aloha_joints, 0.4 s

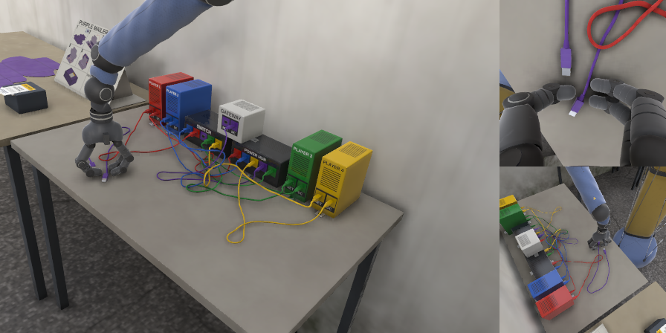R joints 70 61 -113 108 -54 -21 -166, 547 -414 2, 0 0 -100, 48 -88 0, 21, tips 0 -23 158, 15 21 159, -15 21 159. Torso joints 919. Base. Camera -518 -732 673, 86 -9 -50, -4 -99 11
[1.221, 1.057, -1.968, 1.886, -0.934, -0.370, -2.894, 0.14, 0.000, -0.023, 0.158, 0.015, 0.021, 0.159, -0.015, 0.021, 0.159, 0.919, 0.000, 0.000, 0.000]

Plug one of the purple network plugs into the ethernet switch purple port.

[1.220, 1.057, -1.968, 1.884, -0.933, -0.368, -2.896, 0.09, 0.000, -0.019, 0.159, 0.015, 0.017, 0.160, -0.015, 0.017, 0.160, 0.918, 0.000, 0.000, 0.000]
